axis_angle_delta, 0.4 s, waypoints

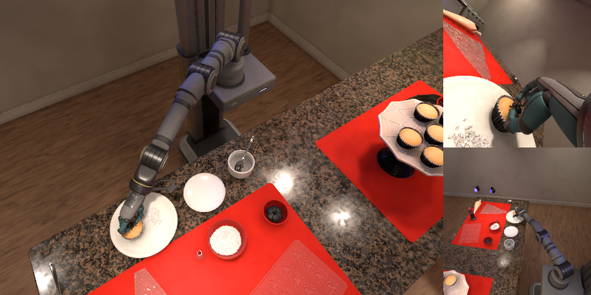R 473 -613 45, 21 -32 -93, 39 -84 37, 13, tips 14 21 91, 14 56 92, 5 37 56. Camera 786 -526 821, -44 30 -85, 55 84 2

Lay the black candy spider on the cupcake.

position: 0.0 0.0 0.0; gripper: 1.2; thumb: 0.0 0.0 0.0; index: -0.1 0.0 0.0; middle: 0.0 0.0 0.0
